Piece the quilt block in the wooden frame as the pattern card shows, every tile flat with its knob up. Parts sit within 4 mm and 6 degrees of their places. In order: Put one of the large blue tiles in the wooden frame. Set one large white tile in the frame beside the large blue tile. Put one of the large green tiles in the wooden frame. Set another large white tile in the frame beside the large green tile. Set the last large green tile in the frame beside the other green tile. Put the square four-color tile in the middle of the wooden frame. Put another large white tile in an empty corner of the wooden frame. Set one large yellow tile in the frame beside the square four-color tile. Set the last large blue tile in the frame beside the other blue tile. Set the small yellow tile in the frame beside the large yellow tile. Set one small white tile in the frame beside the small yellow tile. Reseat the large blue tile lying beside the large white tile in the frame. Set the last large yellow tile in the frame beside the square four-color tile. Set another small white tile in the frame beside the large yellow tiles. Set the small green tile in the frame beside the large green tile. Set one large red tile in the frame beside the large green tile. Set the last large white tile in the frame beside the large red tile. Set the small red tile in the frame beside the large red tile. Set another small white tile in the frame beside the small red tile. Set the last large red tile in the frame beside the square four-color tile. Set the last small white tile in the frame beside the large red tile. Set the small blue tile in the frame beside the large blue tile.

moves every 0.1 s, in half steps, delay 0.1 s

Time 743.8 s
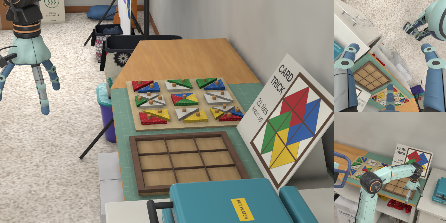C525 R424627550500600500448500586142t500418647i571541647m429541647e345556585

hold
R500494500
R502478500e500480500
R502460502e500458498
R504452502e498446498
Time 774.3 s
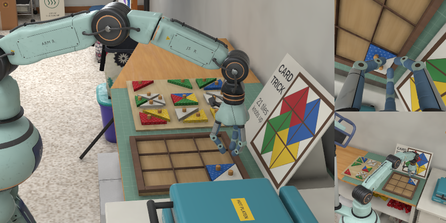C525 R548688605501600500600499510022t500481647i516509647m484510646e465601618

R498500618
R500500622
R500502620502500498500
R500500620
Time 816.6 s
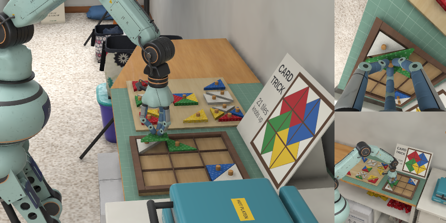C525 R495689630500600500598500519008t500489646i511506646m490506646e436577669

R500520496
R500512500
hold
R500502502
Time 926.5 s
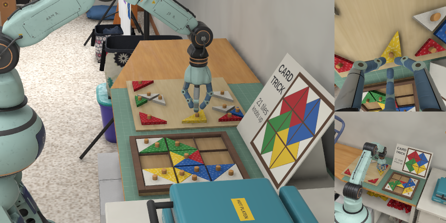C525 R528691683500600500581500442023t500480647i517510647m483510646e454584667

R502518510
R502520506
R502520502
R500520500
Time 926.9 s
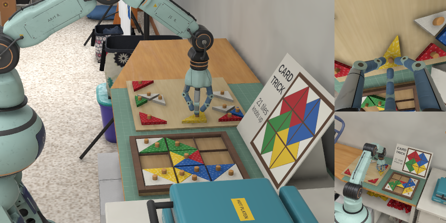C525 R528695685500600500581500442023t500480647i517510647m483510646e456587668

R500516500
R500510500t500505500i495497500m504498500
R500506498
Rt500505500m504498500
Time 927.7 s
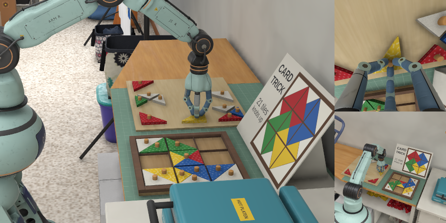C525 R528698685500600500581500442011t500487647i512508647m489507647e457589669

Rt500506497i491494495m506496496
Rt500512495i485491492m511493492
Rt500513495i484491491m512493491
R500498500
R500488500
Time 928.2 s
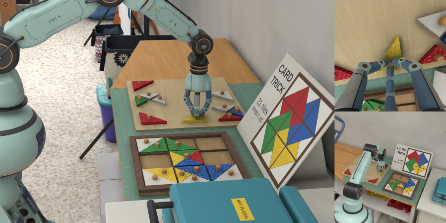C525 R528698685500600500581500442008t500488646i511507647m490506646e457589669

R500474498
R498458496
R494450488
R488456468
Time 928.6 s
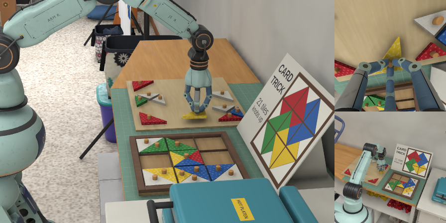C525 R528693684500600500581500442008t500488646i511507647m490505646e455586668

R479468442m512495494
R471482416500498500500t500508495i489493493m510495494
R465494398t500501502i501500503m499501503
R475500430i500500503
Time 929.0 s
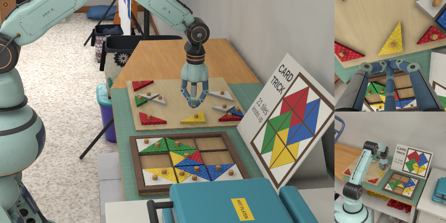C525 R524685672501600500582500442000t500493645i506504644m494503643e450577662

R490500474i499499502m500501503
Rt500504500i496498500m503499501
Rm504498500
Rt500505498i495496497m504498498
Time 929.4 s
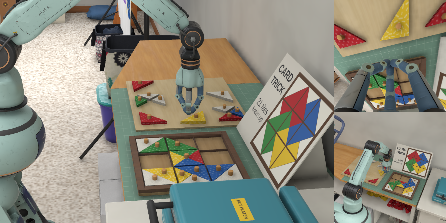C525 R520685663500600500582500442001t500492647i507504648m492504647e449574657

Rt500506497i493495496m506497497
R500500500t500503498i496497497m503498497
R500498500t500496499i503501499m497502499
Rt500489499i509505499m491505499
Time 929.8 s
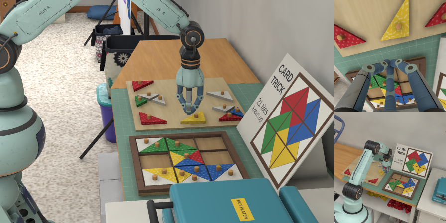C525 R520685663500600500582500442000t500493648i506504648m493504647e449574657

Rt500488499i510505499m491506500
Rt500491500i509505500
hold
Rm498501500
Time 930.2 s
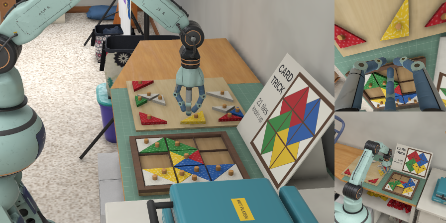C525 R520685663500600500582500442021t500481647i515509646m484509647e449574657

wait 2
R500498500
R500500504
R502504508
R508508522
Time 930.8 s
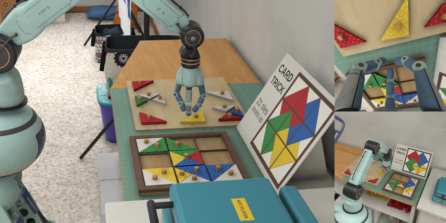C525 R520685663500600500582500442023t500480647i517510647m483510646e448574658

R515510540
R519512554
R523510564
R521508560
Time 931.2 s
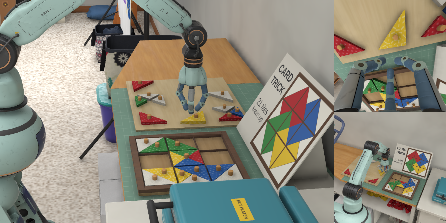C525 R523687671500600500582500442023t500480647i517510647m483510646e451577661

R517506548
R512508534
R506508516
R502508506
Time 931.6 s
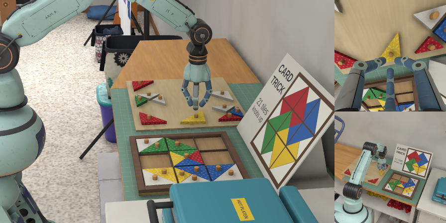C525 R527688682500600500582500442023t500480647i517510647m483510646e453583667

R500508502
R500506500
R500504500
hold
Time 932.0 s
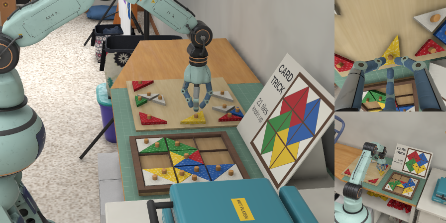C525 R527690683500600500582500442023t500480647i517510647m483510646e454584667

hold
R500510500
R500518500
R500526500
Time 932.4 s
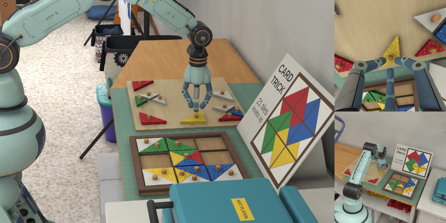C525 R527691683500600500582500442023t500480647i517510647m483510646e454584667

R500530500
R500526500
R500516500t500505500i496497500m504497500
R498510500
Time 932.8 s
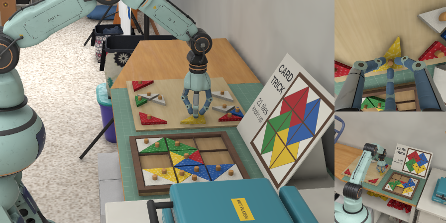C525 R527697683500600500582500442023t500480647i517510647m483510646e456587668

Rt500505500i496497500
R500500500t500505500i495497500m504498500
Rt500505500i495498500m504498500
Rt500505500i495497500m504498500
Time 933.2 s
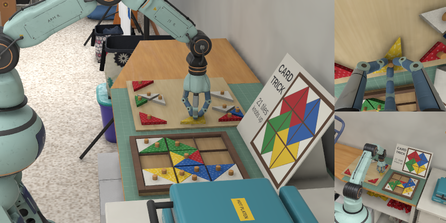C525 R527698683500600500582500442013t500486647i513507647m487507647e456588668

Rt500503498i496498498m504498498
Rt500508495i489494493m511494493
Rt500514491i482490487m517490488
Rt500515492i480489487m519490488
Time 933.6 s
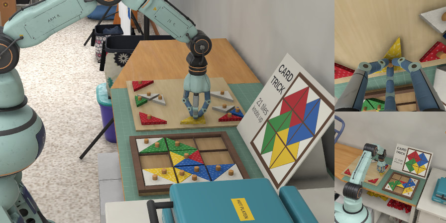C525 R527698683500600500582500442009t500488646i511506647m489506646e456588668

R500498500m518490488
R500486500i481490488
R500472498
R498460494
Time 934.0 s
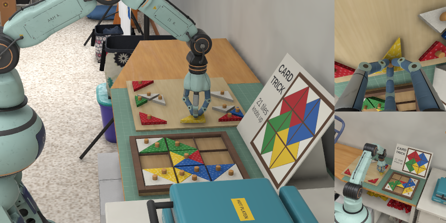C525 R527696683500600500582500442008t500489646i511506646m489506646e456587667

R496452488
R490454468
R481464444500498502500
R471482418
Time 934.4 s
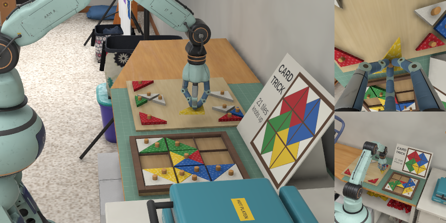C525 R525687678500600500582500443008t500489646i511506646m489506646e452581665

R463496396500496500500
R459500385
R456500379500496500500
R454500379
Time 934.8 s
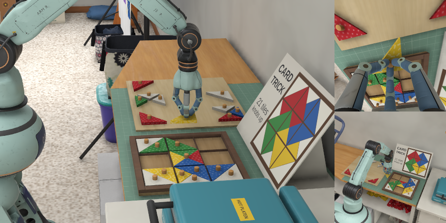C525 R517685655501600501583500444008t500489646i511506646m489506646e447572655

R454500377498498502500
R456500379498496502500
R456500381
R459502389498498500500
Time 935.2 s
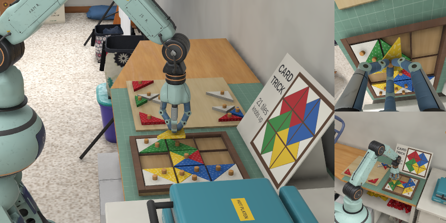C525 R507685628500600501585500447008t500489646i511506646m489506646e443567643

R463506400498498500500
R471514422500498502500
R481520444500498502500
R490524468
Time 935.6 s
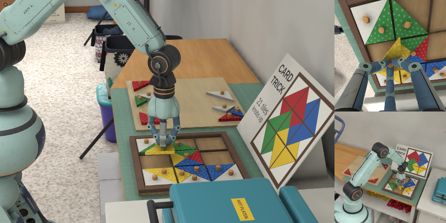C525 R500688609500600501585501448008t500489646i511506646m489506646e440567632

R494526486
R498520496
R500510500
R500506500
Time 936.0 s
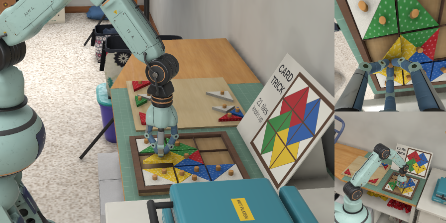C525 R499692605500600501586501448008t500489646i511506646m489506646e441569629

R500504500
Ri482489488m518491489
hold
hold
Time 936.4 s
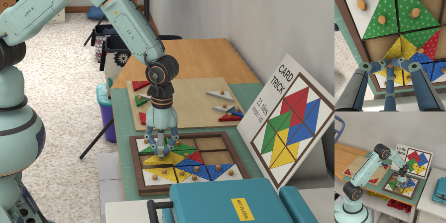C525 R499693605500600500586500448008t500489646i511506646m489506646e442570629

R498506500500498500500
R498512500500496500500
R498514500
R500512500
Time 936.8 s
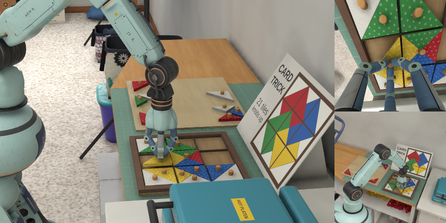C525 R498694605500600500587500450008t500489646i511506646m489506646e442570629

R500512500
R500512500
R502510500
R502508498
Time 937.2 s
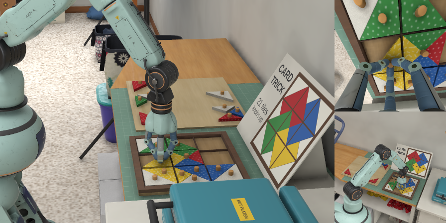C525 R498697605500600500587500450008t500489646i511506646m489506646e444572629

hold
R500504498
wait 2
Rt500507497i490494495m510496495
R500502498t500500499i499500500m501500500
Rt500498500i502501500m498501500
R500500500t500496500i503502500m496502500
R500492500t500494500i505504500m495503500
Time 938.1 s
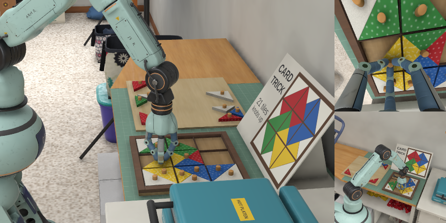C525 R499697605500600500586500450011t500487646i512506647m488506646e444572628

R500480500t500493500i505504500m495504500
R500468504t500496500i503502500m497502500
R498460512
R496466534
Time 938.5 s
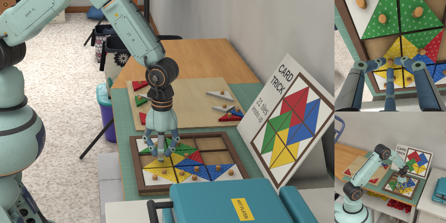C525 R499693605500600500587500450023t500480646i517510646m483509646e442570629

R493474558
R491486586
R489496610
R486500624500500500500
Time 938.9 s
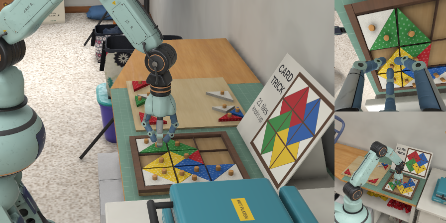C525 R497688617500600500587500450023t500480646i517510646m483509646e438564636

R486500630
R486500630
R486500628
R484500630
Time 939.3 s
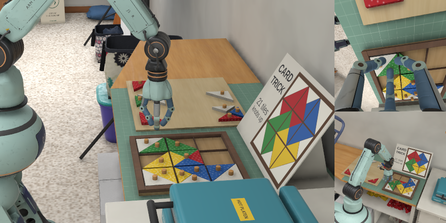C525 R494688645500600499587500450023t500480646i517509646m483509646e436561649

R484500630
R486500628
R488500630
R486500630
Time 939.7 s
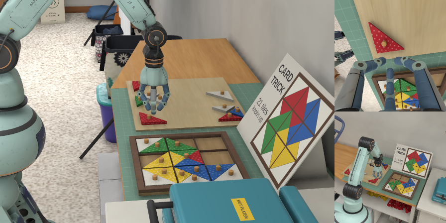C525 R491688674500600499587499450023t500480646i517509646m483509646e434561662

R486500630
R486500628
R486502628
R488502620
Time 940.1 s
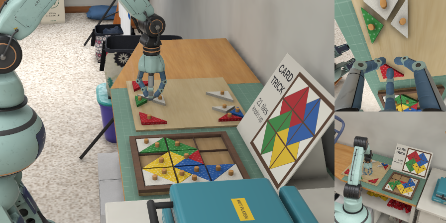C525 R488688702500600499587500450023t500480646i517509646m483509646e434563675

R489502604
R491504582
R493506556
R496508532
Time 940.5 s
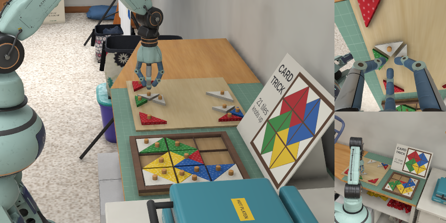C525 R486688725500600499587500450023t500480646i517509646m483509646e433568687

R500506514
R500508504
R500508500
R500506500
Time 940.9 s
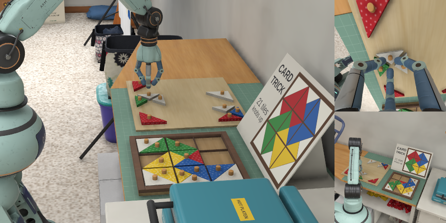C525 R485690730500600500587500450023t500480646i517509646m483509646e434570689

R500504500
hold
hold
hold
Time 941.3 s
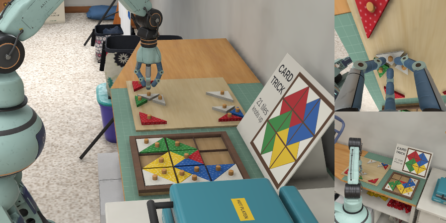C525 R485691730500600500587500450023t500480646i517509646m483509646e434571690

R500508498
R500518494
R500526496
R498530498
R498526500
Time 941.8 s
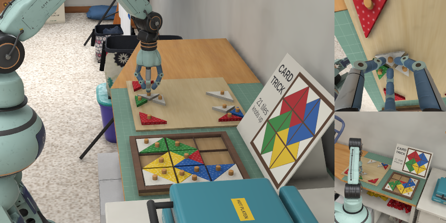C525 R485694729500600500587500450023t500480646i517509646m483509646e435572690

R500518500t500505500i496498500m504498500
hold
Rt500505500i496498500
Rt500505500i496498500m504498500
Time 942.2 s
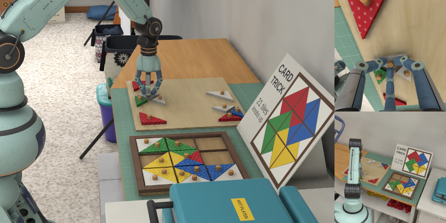C525 R485698729500600500587500450018t500484647i515508647m485508646e437574691

Rt500505500i496498500m504498500
Rt500505500i496498500
Rt500501499i498499499m501499499
R500502500t500506496i492495495m508495495
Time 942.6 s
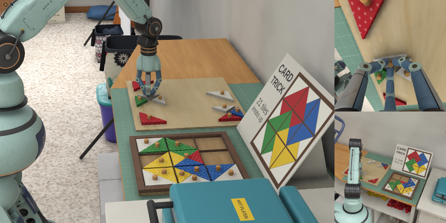C525 R485698729500600500587500450011t500488647i512507647m488507647e437574691

Rt500512493i485491490m515491491
Rt500515492i481489488m519490488
R500498500
R500488500m517490489
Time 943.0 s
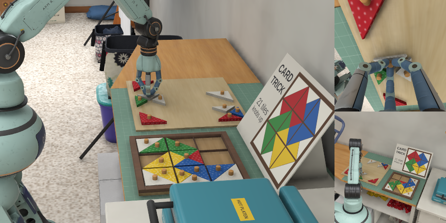C525 R485698729500600500587500450008t500489646i511506646m489506646e437574691

R500474498i483490489
R500458494500498500500
R500450488500496500500
R502456468500488500500
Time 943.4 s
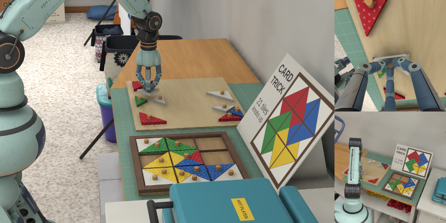C525 R485691728500600500587500451008t500489646i510506646m489506646e435571689

R501466444500478500500
R503482414500470500500
R503494392498462500500
R504500380498456500500
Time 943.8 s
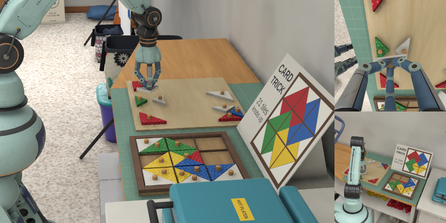C525 R485685713500600501595500467008t500489646i510506646m489506646e432564681

R504500374498452502500
R502500370498452502500
R502500374498452500500
R504500374498454500500
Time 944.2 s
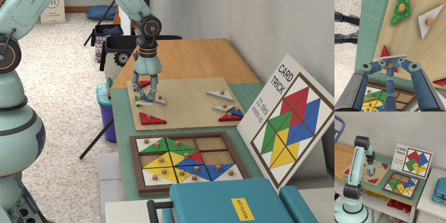C525 R486685686500600500600500502008t500489646i510506646m489506646e431559669

R504500372498454500500
R504500372498452500500
R504500372498452500500
R504500374498452500500
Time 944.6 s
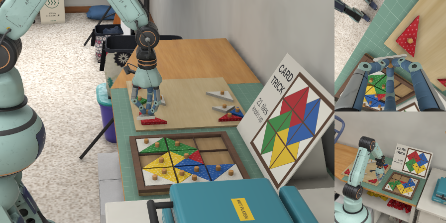C525 R486685658500600501593500537008t500489646i510506646m489506646e430557656

R504500374498452500500
R504500374498454500500
R504500372498454500500
R504504382498456500500
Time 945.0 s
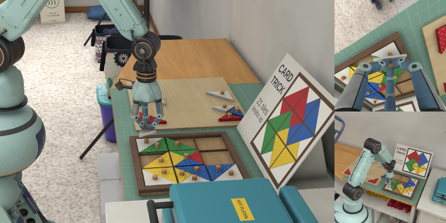C525 R487685630500600501574499567008t500489646i510506646m489506646e431557644

R503508398498462500500
R503514420498470500500
R503520442498478500500
R502524466498488500500
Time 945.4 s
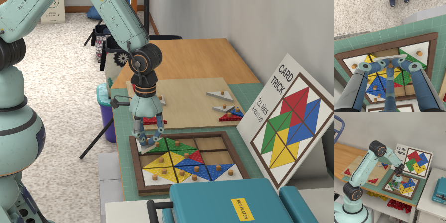C525 R487687610500600501554499584008t500489646i510506646m489506646e433560634

R502526486498496500500
R502520496498498500500
R500512500
R500506500
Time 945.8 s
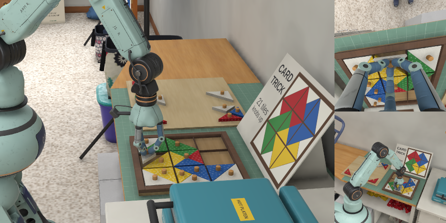C525 R488692607500600500550500587008t500489646i510506646m489506646e436564630

hold
hold
R500500500
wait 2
R498506500
R498510500500498500500
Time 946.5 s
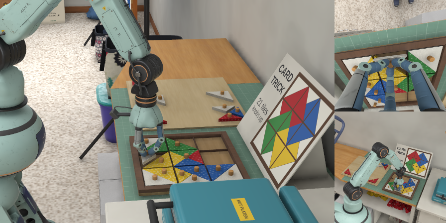C525 R488693607500600500550500587008t500489646i510506646m489506646e437564630

R498512500
R500512500
R500512500
R500512500
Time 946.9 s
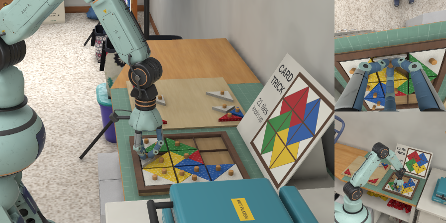C525 R487696607500600500549500587008t500489646i510506646m489506646e438565630

R498510500
R498508498
R498506498
hold
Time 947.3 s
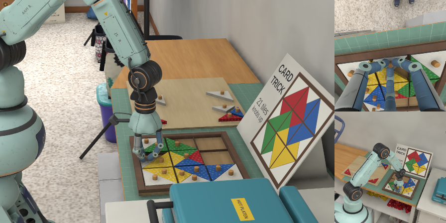C525 R487698607500600500549500587008t500489646i510506646m489506646e439567629

hold
R500500500
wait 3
Rt500508496i490494494m511494494
Rt500501499i498499499m502499499
Rt500498500i501501500m499501500
Rt500496500i503502500m497502500
Rt500494500i505503500m495503500
Rt500494500i506503500m495503500
Rm497502500
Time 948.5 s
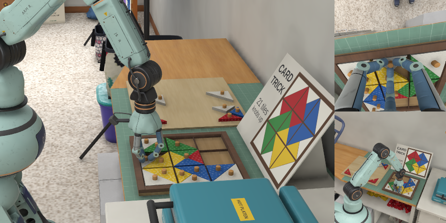C525 R487697607500600500549500587015t500485646i513508646m486508646e439567629

Rt500496501i502501501
hold
Rm500500501
R500496500
R500488500
